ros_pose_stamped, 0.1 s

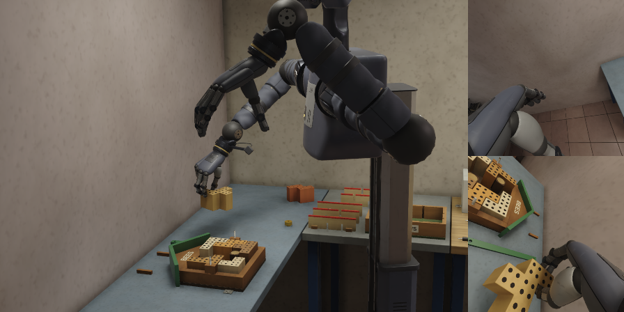R 407 -402 169, 15 -17 -97, 73 68 0, 25, tips 15 26 124, 24 66 125, 6 66 125, -10 43 56, -22 41 51. L 354 495 568, 0 0 -100, -100 0 0, 96, tips 15 12 123, 21 -106 124, 4 -106 125, -13 -107 122, -28 -104 102. Base. Camera 410 1638 797, -5 -97 -24, -100 6 -4
right_pose: {position: {x: 0.4072, y: -0.4017, z: 0.1686}, orientation: {x: 0.397, y: 0.911, z: -0.047, w: 0.102}}
right_gripper: {position: 0.0254}
right_thumb: {thumb_x: 0.0147, thumb_y: 0.0257, thumb_z: 0.1244}
right_index: {index_x: 0.0238, index_y: 0.0661, index_z: 0.1255}
right_middle: {middle_x: 0.0061, middle_y: 0.0661, middle_z: 0.1249}
right_ring: {ring_x: -0.0100, ring_y: 0.0429, ring_z: 0.0557}
right_little: {little_x: -0.0217, little_y: 0.0414, little_z: 0.0507}
left_pose: {position: {x: 0.3539, y: 0.4946, z: 0.5683}, orientation: {x: -0.707, y: 0.708, z: 0.000, w: 0.000}}
left_gripper: {position: 0.0960}
left_thumb: {thumb_x: 0.0150, thumb_y: 0.0120, thumb_z: 0.1231}
left_index: {index_x: 0.0211, index_y: -0.1057, index_z: 0.1242}
left_middle: {middle_x: 0.0040, middle_y: -0.1062, middle_z: 0.1253}
left_ring: {ring_x: -0.0126, ring_y: -0.1069, ring_z: 0.1215}
left_little: {little_x: -0.0282, little_y: -0.1044, little_z: 0.1022}
base: {forward: 0.0000, left: 0.0000, turn_left: 0.000}

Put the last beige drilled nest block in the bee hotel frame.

right_pose: {position: {x: 0.4042, y: -0.3769, z: 0.1693}, orientation: {x: 0.443, y: 0.889, z: -0.052, w: 0.100}}
right_gripper: {position: 0.0104}
right_thumb: {thumb_x: 0.0177, thumb_y: 0.0499, thumb_z: 0.1168}
right_index: {index_x: 0.0221, index_y: 0.0537, index_z: 0.1221}
right_middle: {middle_x: 0.0063, middle_y: 0.0558, middle_z: 0.1213}
right_ring: {ring_x: -0.0103, ring_y: 0.0425, ring_z: 0.0559}
right_little: {little_x: -0.0210, little_y: 0.0407, little_z: 0.0512}
left_pose: {position: {x: 0.3538, y: 0.4948, z: 0.5683}, orientation: {x: -0.707, y: 0.708, z: 0.000, w: 0.000}}
